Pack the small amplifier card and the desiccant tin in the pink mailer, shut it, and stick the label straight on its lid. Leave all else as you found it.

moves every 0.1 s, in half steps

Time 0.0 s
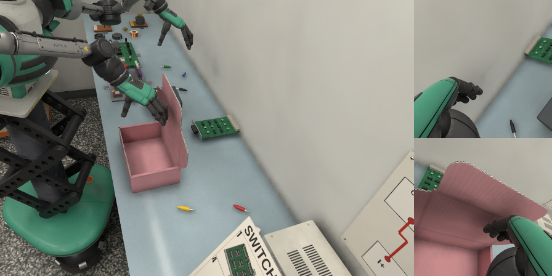C542 R468636420500600500600500500096t515488623i521606624m504606625r487607622l472604602e392557357 L481629527500600500400500499096t515512623i521394624m504394625r487393622l472396602e404623579

Lm500501500r500501500
R501516497t500506501i500494501m500494500r500494500l500496502 L507510483500496500500t500494501i500506501m500506500r500506500l500504502
R505544490t500511501i500489501m500488500r500488500l500491504 L517524458500492500500t500489501i500511501m500512500r500512500l500509504
R509566484t500508501i500493501m500489500 L525538437500488500500t500488501i500512501m500512500r500512500
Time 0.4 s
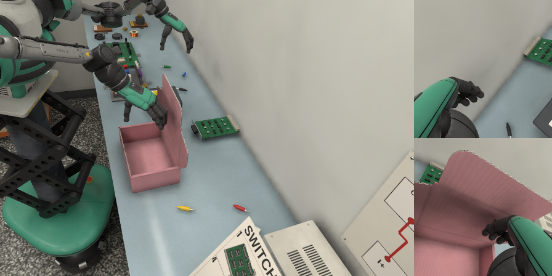C542 R468641418500600500600500500086t515496624i521597626m504597625r488598622l472598605e394558357 L483632522500600500400500496085t515503624i521404626m504403625r487403622l472402605e406625576

R511572482t500505500i500495500m500495500r500495500 L528542429500486500500t500487500i500512500m500512500r500512500
R509570484t500505501r500498500l500499501 L528542429500486500500t500488500i500511500m500512500r500512500l501505503
R507568485t500513501i500493500m500498500 L527540431500486500500t500488500i500510500m500512500r500512500l501510503
R506566487t500503500i500499500m500499500 L526540434500486500500t500488500i500511500m500512500r500512500l501512502
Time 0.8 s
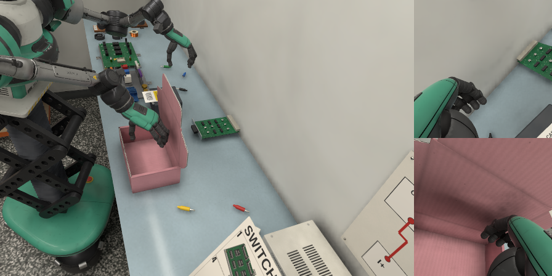C542 R470655415500600500600500500072t515506625i521591626m504594625r488594622l472596607e399563357 L489640507500600500401500486056t515489624i521417626m504418625r488418622l473412609e415629565

R504564492t500497499i500501500 L525540432500486500500t500496500i500502500m500501500r500505500l500510501
R500562494i500503500 L527540431500488500500t501486498i500507499m500503499r500504500l500508500
R497556497 L527540431499488498500t500499500i500504500m500504500r500502500l500503500
R485542494t500498500 L528542429499486498500t500499500i500502500m500502500l500503500
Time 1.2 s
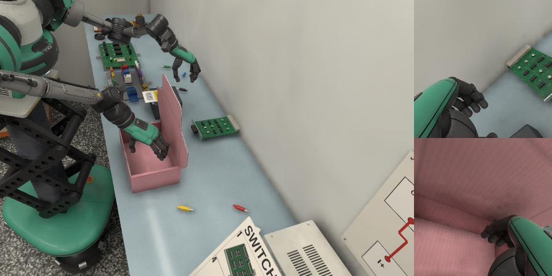C542 R470668414500600500600500500078t515501624i521594626m504594625r488594622l472596607e405570357 L494649494500600500403500477041t516480624i521425625m504423625r488423622l473421609e421632553

R473524490 L529546424500484500500t500489498i500508499m500505499r500501500
R464510487 L528544427500486500500t500501500i500501500m499500500
R461502486 L523540433499488498500i500499500m500501500
R461500486 L523538437499490498500e516498442
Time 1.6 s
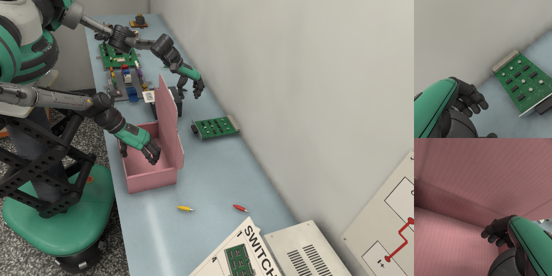C542 R463670411500600500600500500078t515500624i521594626m504594625r488594622l472596607e401573353 L500658479500600500405500468040t515480624i521426625m504425625r488424622l473422609e426634538

R464498487 L523540439499490498500
R473500490 L518530454
R486500496 L509514476500496500500
hold
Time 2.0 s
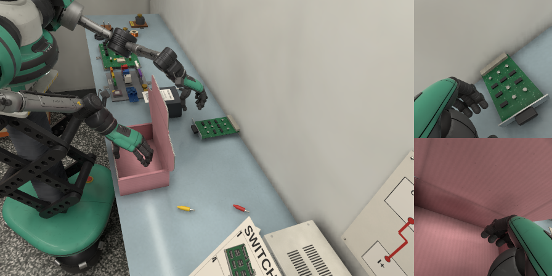C542 R459670410500600501600500500078t515500624i521594626m504594625r488594622l472596607e395575349 L503663471500600500407500464042t515482624i521425625m504425625r488424622l473422609e428633529

hold
R500498500
hold
hold
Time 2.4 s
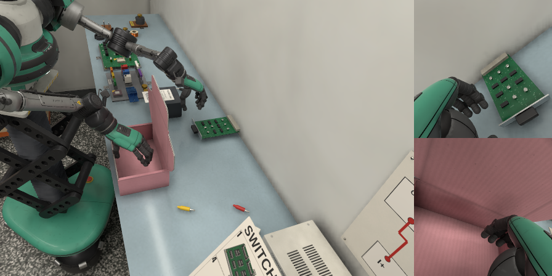C542 R459670410500600500600500500079t515500624i521594626m504594625r488594622l472596607e395575349 L503662472500600500407500464042t515482624i521425625m504425625r488424622l473422609e428633529

L512514462t500497500i500503500m500503500r500504500l500503500
L524530428t500496500i500505500m500504500r500505500l500505500
L521548427t500496500m500504500
L513558458t500497500i500501500m500501500r500502500
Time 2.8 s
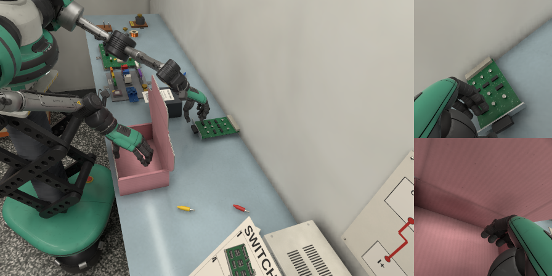C542 R459670409500600500600500500079t515500624i521594626m504594625r488594622l472596607e395575349 L507669460499600500407500464034t515478624i521430625m504429625r488429622l473427609e429631518

L505556484t501487498i500506499m500503500
L501544497t500499500i500501500m500500501
L500524500t500492498i500505499m500503499
L500508500t499505501i500497501m500499500
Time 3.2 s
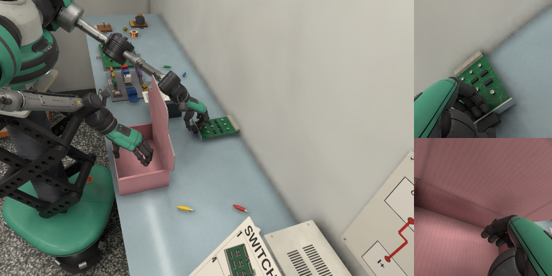C542 R459670410500600500600500500079t515500624i521594626m504594625r488594622l472596607e395575349 L507677460500600500407500464024t516471623i521433625m504431625r488429622l473427609e427634515

Lm500499500
Lm500499501
hold
Lt500496500i500506500m500505500r500505500l500505500
Lm500505500
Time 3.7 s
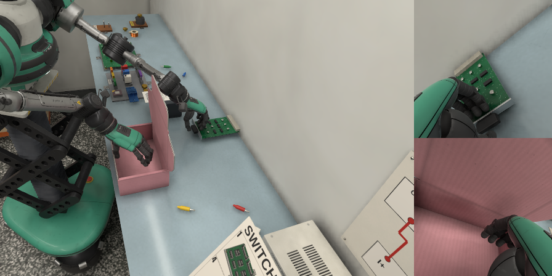C542 R459670410500600500600500500079t515500624i521594626m504594625r488594622l472596607e395575349 L507677459500600500407500464029t515475624i521431626m504431626r488430622l472428609e427634515

Lt500495500i500507500m500505500r500505500l500505500
Lt500496500i500507500m500505500r500505500l500505500
Lt500496500i500507500m500505500r500505500l500505500
Lt500497500m500505500r500505500l500505500
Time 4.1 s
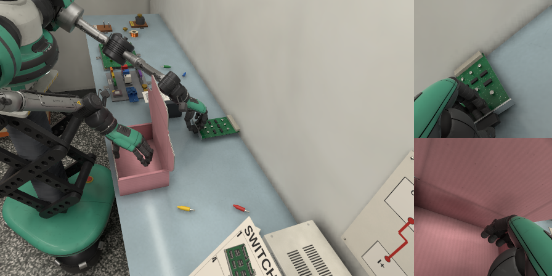C542 R459670410500600500600500500079t515500624i521594626m504594625r488594622l472596607e395575349 L507677459500600500407500464016t515470624i521439626m504438626r488437622l472435609e427634515

Lt500501500i500501499m500505500r500505500l500505500
Lt500499500i500503499m500501500r500506500l500506500
Lt501488497i500508498m500502499r500506499l500507500
Lt502478493i499513496m500503498r500503499
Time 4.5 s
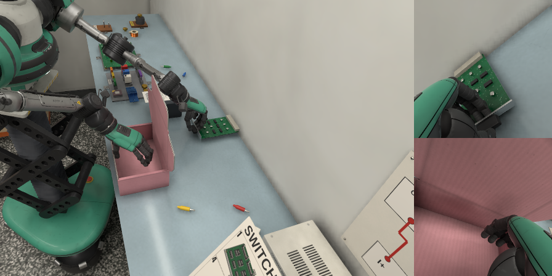C542 R459670410500600500600500500079t515500624i521594626m504594625r488594622l472596607e395575349 L507677459500600500407500464015t515471625i521442626m504441626r487442622l472443609e427634515

Lt503471489i499515494m500506497r500504498
hold
Li499516494m500506497
Lt502473490
